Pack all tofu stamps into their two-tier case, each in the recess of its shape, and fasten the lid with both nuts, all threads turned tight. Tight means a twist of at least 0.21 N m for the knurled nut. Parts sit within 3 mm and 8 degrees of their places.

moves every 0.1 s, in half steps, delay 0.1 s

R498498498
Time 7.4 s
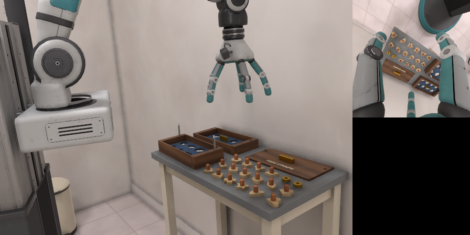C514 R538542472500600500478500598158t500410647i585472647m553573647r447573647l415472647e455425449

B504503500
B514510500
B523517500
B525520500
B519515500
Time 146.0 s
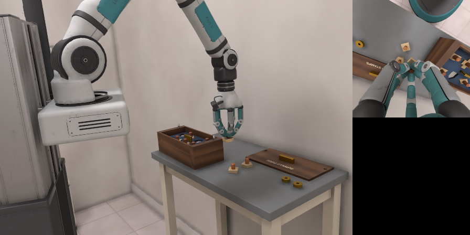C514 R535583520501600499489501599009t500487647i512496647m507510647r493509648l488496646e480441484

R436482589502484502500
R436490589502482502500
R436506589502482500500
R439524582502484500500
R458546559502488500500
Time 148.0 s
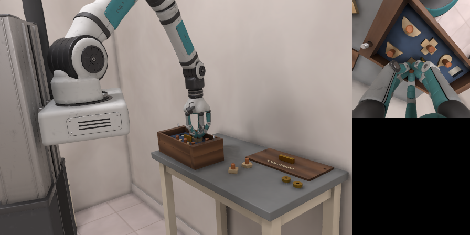C514 R513595553500600500470500595009t500487647i512496647m507510647r493509648l488496646e476451504

R498500498
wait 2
R498500498t500505498i493502497m496494496r505493496l505502497
Rt500501500i499500500m500499500r500499500l501500500
R498500498t500499500i501500500m500501500r500501500l499500500
R498500498m500501500r500501500
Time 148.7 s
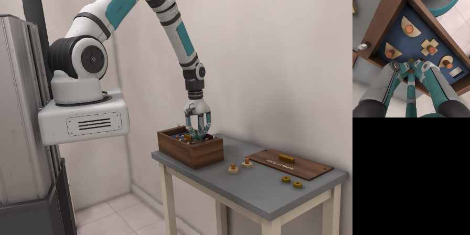C514 R513596553500600500470500595011t500486648i513496648m508511647r492510649l487496647e476451504

Rt500499499i501500499m500501499r500501499l499500499
R498498498t500499499m501501499r499501499
R498496498t500495500i506498500m503504500r497504499l495498500
R498492498t500492500i510497500m505506500r493509499l492497500
R498476498t500494500i510497500m504505500r495507499
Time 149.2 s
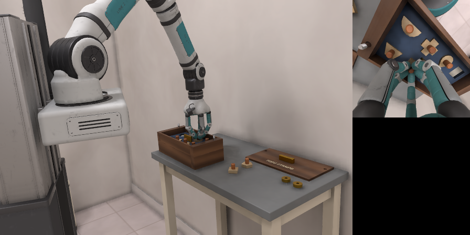C514 R513595553500600500470500595020t500481647i516494646m510514647r490514647l483495646e476451504

R505458493i509498500r497504500
R530450473500498500500i503499500l499500500
R555454450500496500500i499501500r500499500
R572472437500492500500i497501500
R577492431500490500500
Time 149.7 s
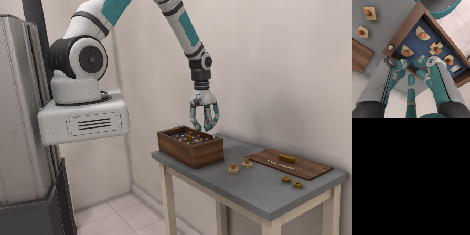C514 R523585544500600500466500594028t500478647i522493646m513517647r487518647l479494646e478445495

R579506432500488500500
R577514431498488500500
R577520431498490498500
R574528433500490498500
R569542438500488498500
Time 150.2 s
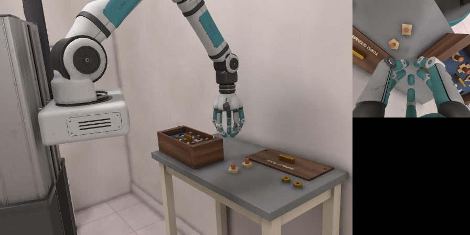C514 R544590525500600500457500590028t500478647i521493646m513517647r487518647l479494646e490450488

R560558444500490500500
R538564463500492500500
R518558481498494498500
R503538493
R499518496500500498500
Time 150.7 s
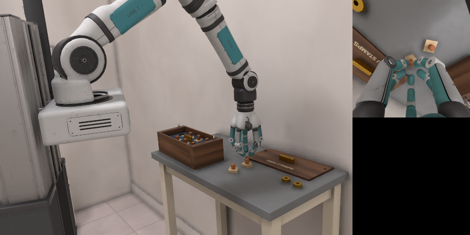C514 R554605517500600499451500587028t500478647i521493646m513517647r487518647l479494646e500461487

hold
R500500498
hold
hold
R498506498t500502500i499500500m499499500r502498500l501500500
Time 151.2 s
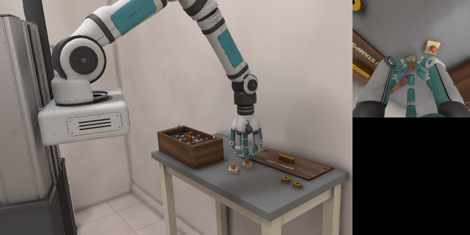C514 R554606517500600500451500587028t500478647i521493646m513517647r487518647l479494646e501461487

R498514498t500505500i496501500m497496500r504496500l504501500
R498516498t500505500r504496500
R498514498t500505500i496501500m497496500r504495499l504501500
R498508498t500505500i496501500m497496500r503495499l504501500
R498504498t500505500i496501500m497496500r503495500l504501500
